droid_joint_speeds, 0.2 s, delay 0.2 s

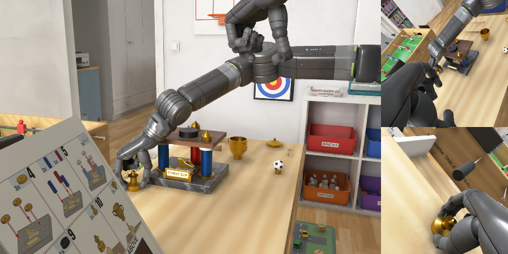R joints 99 30 -112 65 69 -44 54, 704 -222 763, -1 0 -100, 100 -6 -1, 28, tips 15 24 124, 23 67 125, 7 68 125, -10 40 64, -21 39 57. L joints 115 34 -72 99 108 -76 14, 449 25 1079, -12 -6 -99, -50 87 0, 28, tips 16 -17 107, 16 -76 108, 6 -44 74, -10 -40 66, -21 -39 60. Torso joints 190. Base. Camera 596 604 1125, -4 -97 -25, -100 5 0

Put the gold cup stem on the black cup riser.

[0.08, 0.03, 0.03, 0.06, 0.04, -0.08, -0.04, 0.86, 0.000, 0.000, 0.000, 0.000, 0.000, 0.000, 0.000, 0.000, 0.000, 0.000, 0.000, -0.007, 0.000, 0.000, 0.000, 0.00, 0.00, 0.00, 0.00, 0.00, 0.00, 0.00, 0.71, 0.000, 0.000, 0.000, 0.000, 0.000, 0.000, 0.000, 0.000, 0.000, 0.000, 0.000, 0.000, 0.000, 0.000, 0.000, 0.000, 0.000, 0.000, 0.00]
